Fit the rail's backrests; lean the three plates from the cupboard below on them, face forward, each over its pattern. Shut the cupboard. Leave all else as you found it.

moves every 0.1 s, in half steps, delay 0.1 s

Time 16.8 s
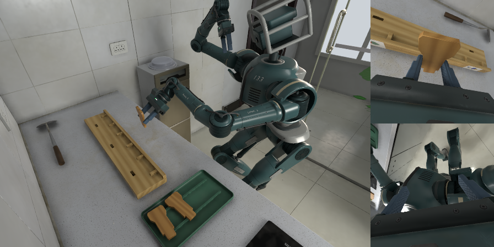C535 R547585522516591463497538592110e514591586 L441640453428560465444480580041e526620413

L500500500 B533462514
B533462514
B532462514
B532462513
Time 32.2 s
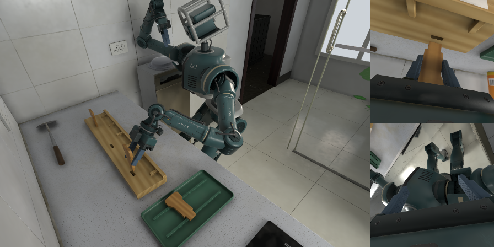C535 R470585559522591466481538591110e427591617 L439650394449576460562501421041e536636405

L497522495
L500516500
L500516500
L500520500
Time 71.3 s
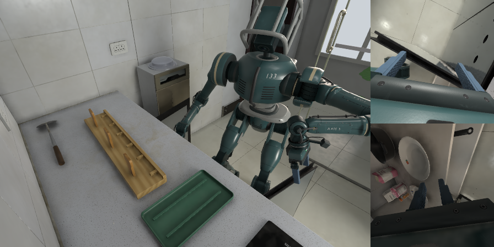C535 R471729467470580447545560566029e520677563 L611672393525594477435499424110e670609392

R474546472495502506500
R461562462492504509500
R454566460490504513500
R458562462491504512500
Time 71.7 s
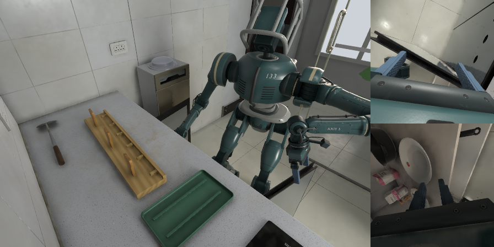C535 R466738462466576445543564563029e520680556 L611672393525594477435499424110e670609392

R466550468492502509500
R481528482
hold
hold
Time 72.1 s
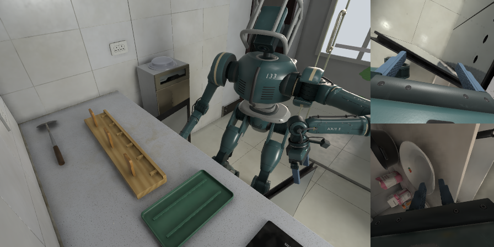C535 R459748456461571442540571559029e519683546 L610672393525594477435499424110e670609392

hold
R498500501500502500500
hold
R494512495
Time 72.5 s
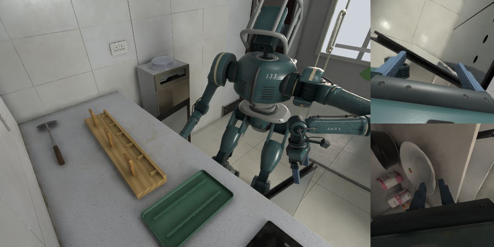C535 R459748456460571442540571558029e519683546 L611672393525594477435499424110e670609392

R485532487
R480540480
R480536480
R483528481
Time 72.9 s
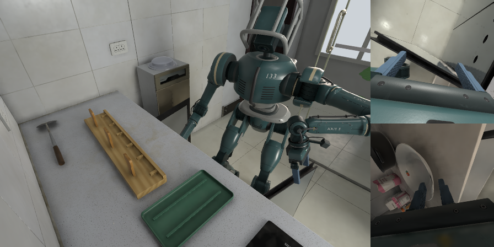C535 R455755453460571442540571558029e517683541 L610672393525594477435499424110e670609392

R485526481
R487526480
R486526478
R489518483
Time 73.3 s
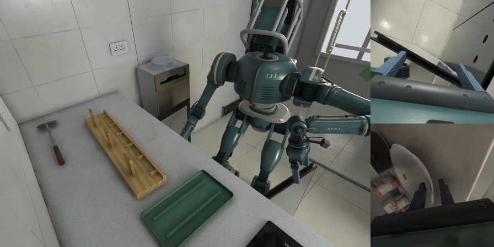C535 R452761448460571442540571558029e513682532 L611672393525594477435499424110e670609392

R495508494
hold
hold
R500500500500500500472
hold
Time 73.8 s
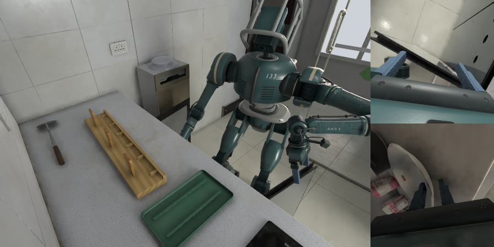C535 R451762447460571442540571558029e511681528 L611672393525594477435499424110e670609392

hold
hold
hold
hold
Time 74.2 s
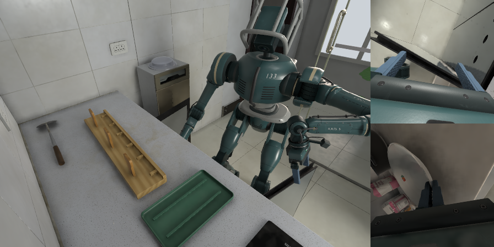C535 R451762447460570442540571558004e511681528 L611672393525594477435499424110e670609392

hold
hold
R502494503
R502478503
R499462498
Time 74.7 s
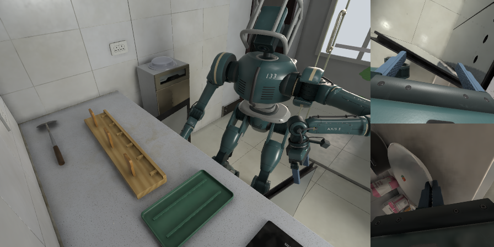C535 R451762447461572443541570559004e511681528 L610672393525594477435499424110e670609392

R496452498e502500529
R497462500
R500480500
hold
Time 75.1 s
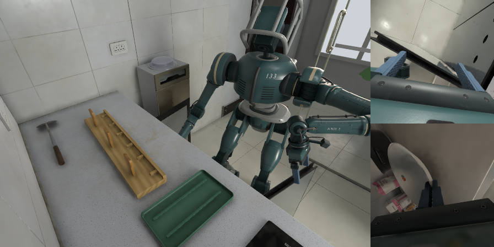C535 R451754447460572442541570559004e512681533 L610672393525594477435499424110e670609392

hold
hold
R499498498497500502500 E493492
E476468
E454439
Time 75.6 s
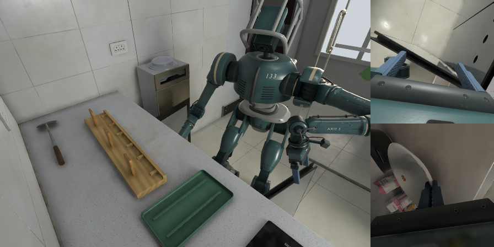C535 R451754447460571442540570558004e512681533 L610672393525594477435499424110e670609392

E438418
E437417
E454439
hold
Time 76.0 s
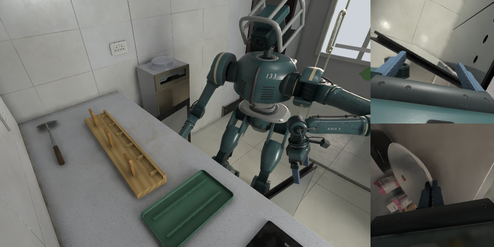C535 R451754447460571442540570558004e512681533 L610672393525594477435499424110e670609392

hold
hold
hold
hold
hold
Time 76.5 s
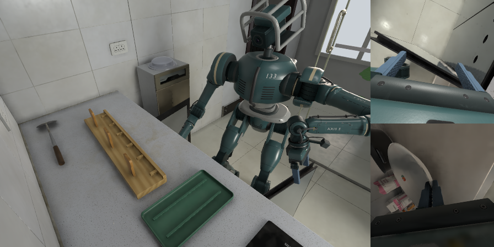C535 R451754447460571442540570558004e512682533 L610672393525594477435499424110e670609392

R524490514504492498500
R552480531509484494500
R578468546515478489500
R594456555520472485500
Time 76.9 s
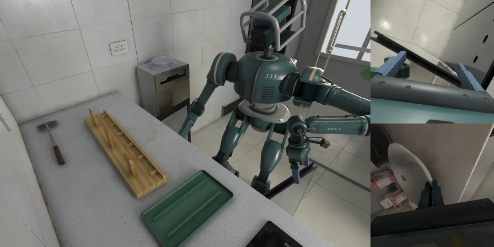C535 R458751451467576443538565565004e512681540 L610672393525594477435499424110e670609392

R601448557523468484500
R602442556523466484500e466456571
R597432552523464484500e459452557
R593422552525464485500e459454542
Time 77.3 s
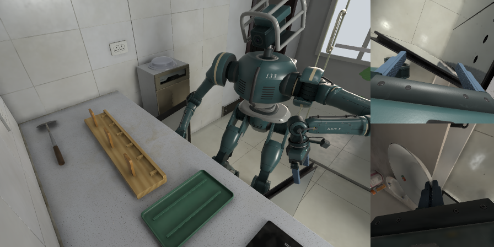C535 R480739463490588454526547584004e508674557 L610672393525594477435499424110e670609392

R589412547526464486500e459456525
R583408542525462488500
R571400531516452494500
R563392521506440502500
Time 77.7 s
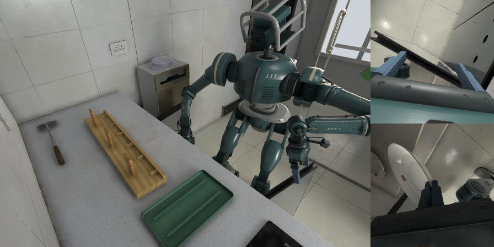C535 R498720473510596472503528596004e499665563 L610672393525594477435499424110e670609392

R553386512500430507500
R544380506496426509500
R531376497490424510500
R519374486486424510500
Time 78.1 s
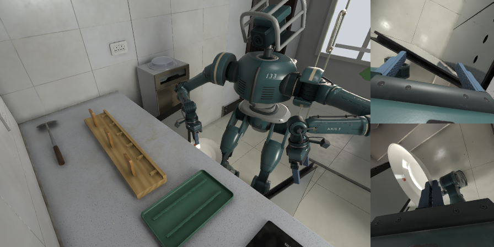C535 R509696476517596480453526584004e489656561 L610672393525594477435499424110e670609392

R498376474480428511500
R480382462477436513500
R462390450474444516500
R449400440473450518500e466460443
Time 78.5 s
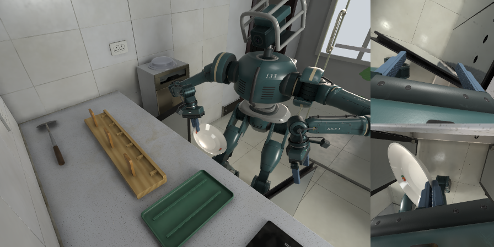C535 R507670469520595476415529545004e480649550 L610672393525594477435499424110e670609392

R436408434474456521500e470456445
R428414429474460524500e472452449
R427424426476466525500e479456446
R423426421477468526500e484464438
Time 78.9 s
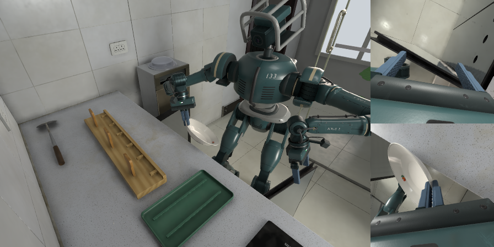C535 R493651455514593465402518509004e473641537 L610672393525594477435499424110e670609392

R425430419481470528500e490468430
R424434416483470532500e494466428
R422434415485470536500e497460427
R422436415488472535500e500456430
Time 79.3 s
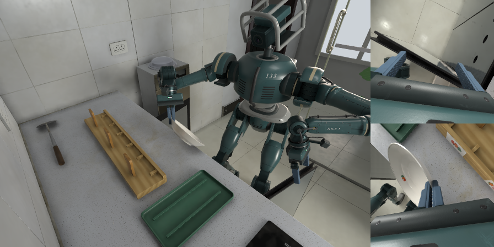C535 R477636437503590456401495485004e470633523 L610672393525594477435499424110e670608392

R428444421490480532500e503456436
R429452427491488528500
R429458434493494524500
R428460436493498524500
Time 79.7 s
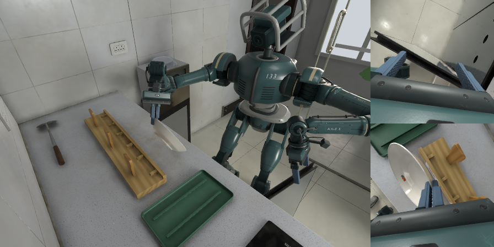C535 R459624419487586450409470472004e471621506 L610672393525594477435499424110e670609392

R426462435492500526500
R428464439491500528500
R435468446492500526500
R449474458494500520500
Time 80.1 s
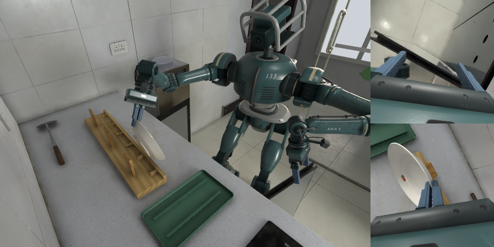C535 R445617407473580446416453473004e473615499 L610672393525594477435499424110e670609392

R473484476497500512500
R491494492
hold
R500500500498500499500
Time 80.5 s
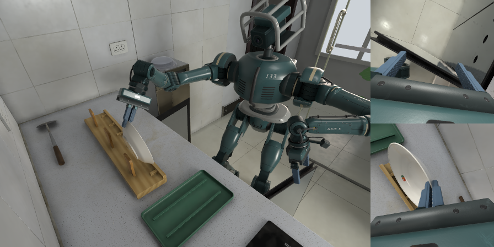C535 R440615403467577445420446473004e476612494 L610672393525594477435499424110e670609392

R500502500499500497500
R498514499501498496500
R496528495501496496500
R492536494503496495500
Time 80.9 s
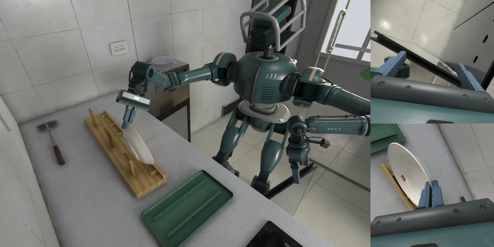C535 R439617402469578445419448472004e476612494 L611672393525594477435499424110e670609392

R493532495505496493500
R496524495503496495500
R495518497503498495500
R495514497505500493500
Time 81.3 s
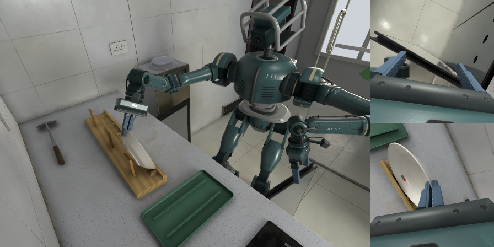C535 R438624401474580447418452468004e476614493 L610672393525594477435499424110e670609392

R496512495505500493517
hold
hold
hold
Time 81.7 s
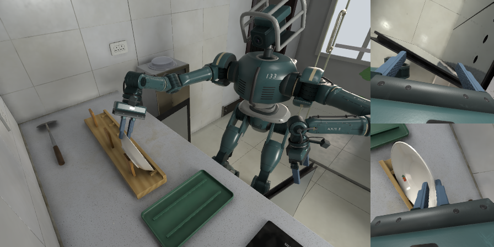C535 R437626400477583449417456467020e478613490 L610672393525594477435499424110e670609392

hold
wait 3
R504482512
R510464524
R515450532
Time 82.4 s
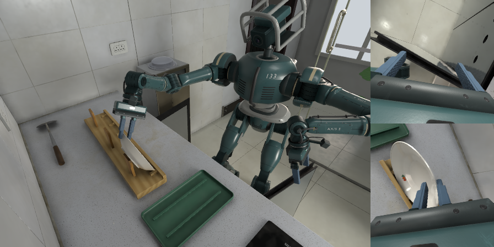C535 R437625401477583449417456467021e477613491 L610672393525594477435499424110e670609392

R519450532500498500507
R539456532504486505500
R558464532508474513500
R561472527507472515500
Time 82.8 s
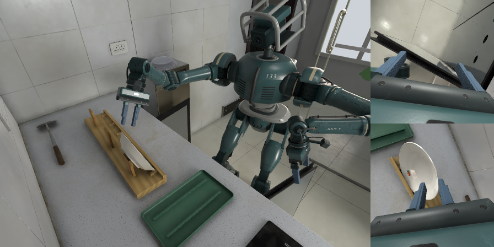C535 R443614408477582448419455463028e475611495 L610672393525594477435499424110e670609392

R550480522504476512500
R528492512503486507500
hold
hold
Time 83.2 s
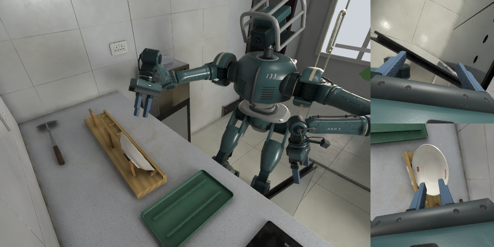C535 R453610413478582447430449449028e473612499 L611672393525594477435499424110e670609392

R501500498
hold
hold
B501502500
B506509500
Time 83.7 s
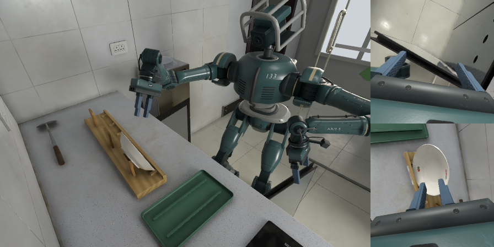C535 R453610413479582448430450449028e473611499 L611672393525594477435499424110e670609392

B513518501
B517523502
B517523502
B513518501
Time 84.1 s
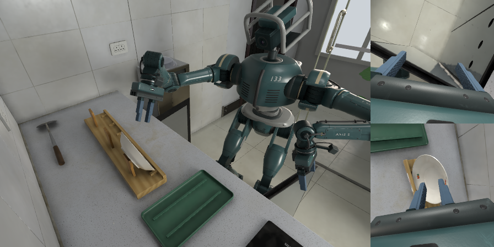C535 R456610403479582448431450448028e476611491 L614672384525594477435499424110e673609385

B506509500
hold
hold
hold
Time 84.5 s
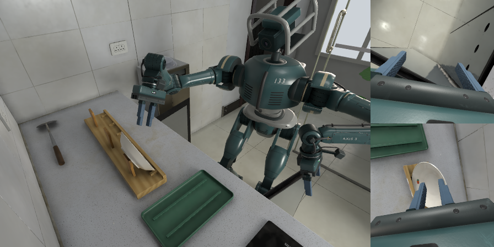C535 R458610399479582448431450449028e478611485 L615672380525594477435499424110e675609379

hold
hold
hold
R500508500e500508500 L500508500e500508500
R500524500e500524500 L500524500e500524500
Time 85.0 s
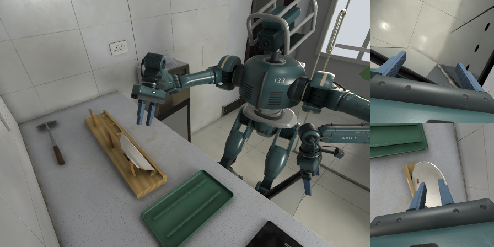C535 R458610399479582447431449449028e477611486 L615672380525594477435499424110e675609379

R500538500e500538500 L500538500e500538500
R500546500e500544500 L500546500e500544500
R500546500e500544500 L500546500e500544500
R500538500e501538498 L500536500e502540501
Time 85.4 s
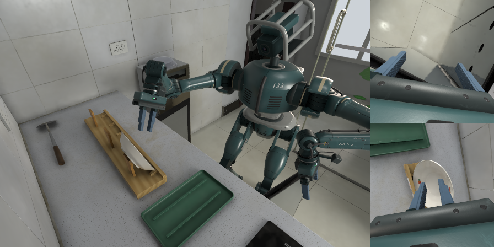C535 R458619399479583448431450449028e477621486 L615681380525594477435499424110e675618379

R500522500e498524499 L500522500e504526501
hold
R500498500
hold
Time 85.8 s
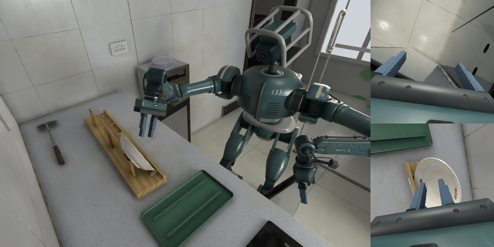C535 R458623399479582447431449449028e477624486 L615685380525594477435499424110e675622379

hold
hold
R524512512505488506500
R549524524511472512500
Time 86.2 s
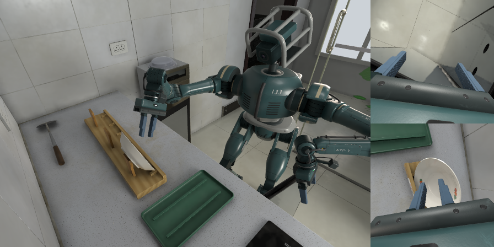C535 R458623399479583448432449448028e477624486 L615685380525594477435499424110e675622379

R573534536515458520500
R590544545520448524500
R600550549521442526500
R601554551521436526500e491514535
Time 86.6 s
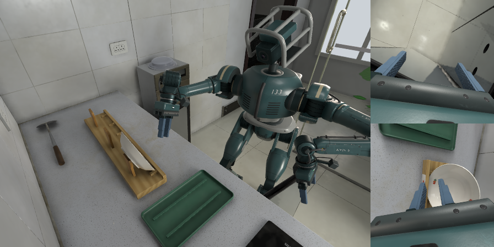C535 R475631407483586452461449423028e475629491 L615685380525594477435499424110e675622379

R601556551521434526500e489502541
R600558550521434526500 L500500500
R598564548518432527500
R595570546518430527500
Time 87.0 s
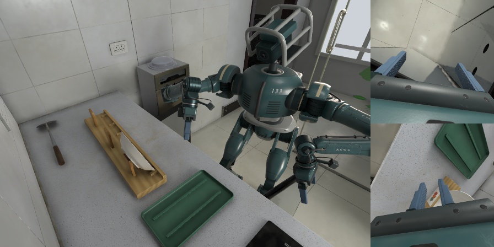C535 R497643418487589457513458410028e473631498 L615685380525594477435499424110e675621379

R587574543517428529500
R582580540514426529500
R573588536510424531500
R564594530509424533500
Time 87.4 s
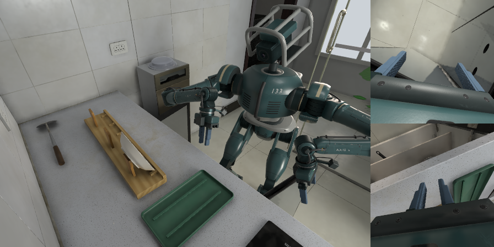C535 R515660427489591460566477429028e474637500 L615685380525594477435499424110e675621379

R550600523508424535500
R537604516505426538500
R523612509503428538500
R513616502501430540500
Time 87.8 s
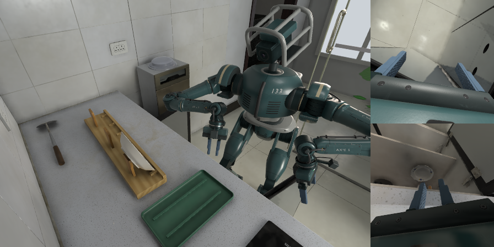C535 R525682432487590458597503476028e475645502 L615685380525594477435499424110e675621379

R499616497500434542500
R492620494501436544500
R482620490500440546500
R477614484498444545500
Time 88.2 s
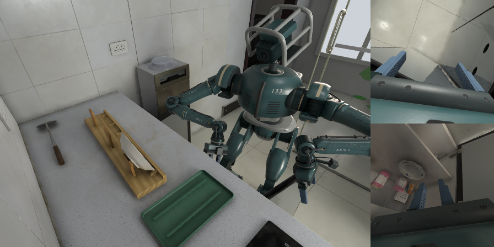C535 R525708431482585451591533524028e477652505 L615685380525594477435499424110e675621379

R468600473494456544500
R459582462488468542500
R449566450483480539500
R444556444477486537500
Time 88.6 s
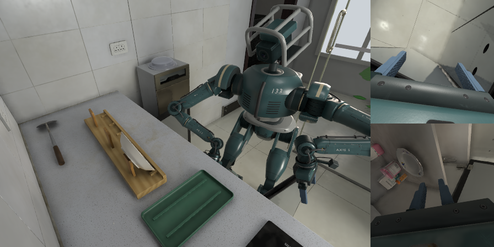C535 R518729425472575440564561546028e480659504 L615685380525594477435499424110e675621379

R441554442477490537500
R441552442477492537500
R442548440477494540500
R444548444478494538500
